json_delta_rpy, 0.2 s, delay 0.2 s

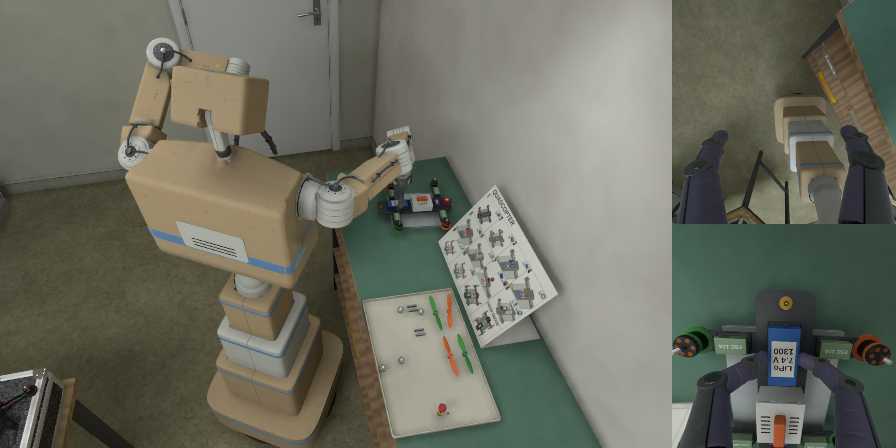R 494 -360 56, 0 0 -100, 92 40 0, 30, tips 0 -24 145, 0 22 145. L 383 145 279, 0 0 -100, 0 -100 0, 126, tips 0 75 146, 0 -74 147. Base. Camera -699 -550 1293, 62 23 -75, 33 -94 -1

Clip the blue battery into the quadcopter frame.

{"right": {"position": {"x": -2.3, "y": -1.4, "z": 15.1}, "grip": 0.14, "thumb": {"thumb_x": 0.0, "thumb_y": 10.4, "thumb_z": -2.5}, "index": {"index_x": 0.0, "index_y": -15.7, "index_z": -4.0}}, "left": {"position": {"x": 0.3, "y": -0.5, "z": 0.0}}}
